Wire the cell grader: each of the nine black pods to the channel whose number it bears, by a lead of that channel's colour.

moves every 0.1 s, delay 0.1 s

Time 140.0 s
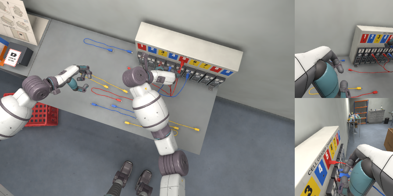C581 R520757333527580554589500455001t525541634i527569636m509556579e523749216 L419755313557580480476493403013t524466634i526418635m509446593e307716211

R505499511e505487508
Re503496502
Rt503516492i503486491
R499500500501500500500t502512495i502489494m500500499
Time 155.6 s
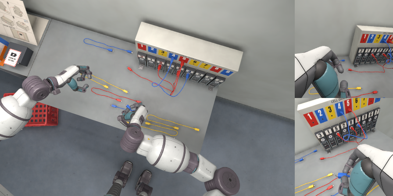C581 R470768282447577535580533550001t524542633i527570636m508556579e575741197 L419755313557580480476493403013t524466634i526418635m509446593e307716211

R546488501495517507500e518499483
R547491501496518507500e517501481
R548494503497518507500e516501480
R548499505497517507500e515502479
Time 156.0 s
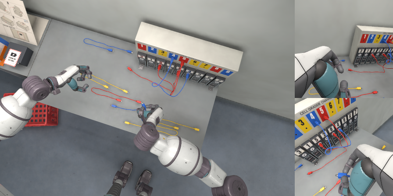C581 R490763283449574544586544526001t524542633i527570636m508556579e582741189 L419755313557580480476493403013t524466634i526418635m509446593e307716211

R549503507498517507500e514503479
R549506509499518508500e513504478
R549510511499518508500e511505479
R549514513499517507500e509505481
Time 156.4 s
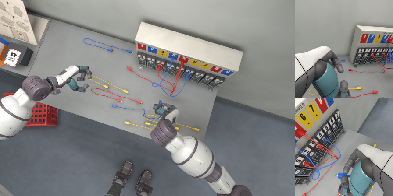C581 R511765287453570555584555502001t524542633i527570636m508556579e589742179 L419755313557580480476493403013t524466634i526418635m509446593e307716211

R548517515500516507500e506506482
R547520518501516507500e504507485
R544522520501515506500e501507489
R542524523501514506500e492515492
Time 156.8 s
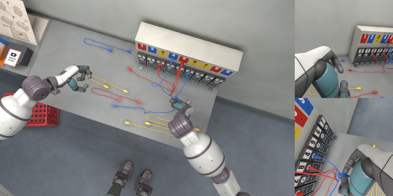C581 R531772295460565565576563484001t524542633i527570636m508556579e592745172 L419755313557580480476493403013t524466634i526418635m509446593e307716211

R541524526502513505500e485520495
R538526528502511504500
R534524530502509503500
R529519531501506502500
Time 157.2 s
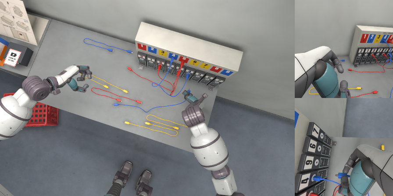C581 R548782307466561572566570472001t524542633i527570636m508556579e588751170 L419755313557580480476493403013t524466634i526418635m509446593e307716211

R522515530
R516509526e494495516
R510504521e496494514
R504501512
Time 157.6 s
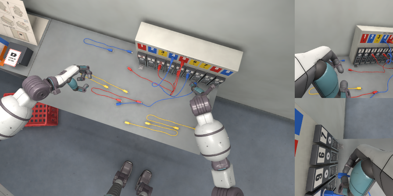C581 R557788319468560573564571470001t524542633i527570636m508556579e584751176 L419755313557580480476493403013t524466634i526418635m509446593e307716211

R500500504
Rt503515493i503484491m500500499
Rt503511495i503488493
Rt502508497i501491495
